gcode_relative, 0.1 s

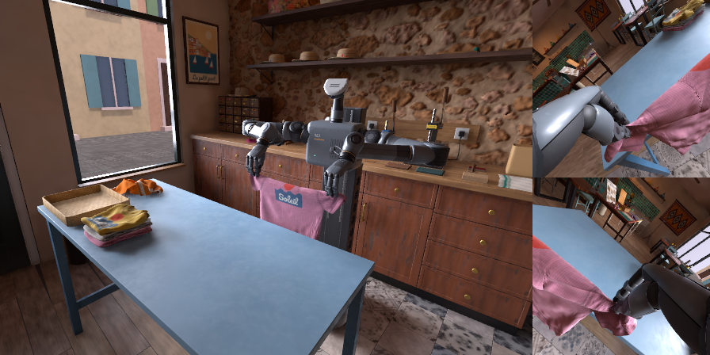R 523 -169 196, 9 1 -100, 99 7 9, 0, tips 16 39 125, 24 52 126, 6 51 126, -13 48 121. L 526 208 193, 9 -1 -100, -99 10 -9, 0, tips 16 -35 125, 24 -51 125, 6 -51 125, -13 -48 121. Base. Camera 1481 616 562, -76 -58 -30, -61 79 2

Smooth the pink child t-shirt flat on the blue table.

T1 G91 G1 X1.9 Y1.1 Z-11.6 A0.0 B2.4 C-0.2 S0.0
T2 G91 G1 X2.0 Y0.3 Z-11.1 A-0.1 B2.7 C0.2 S0.0
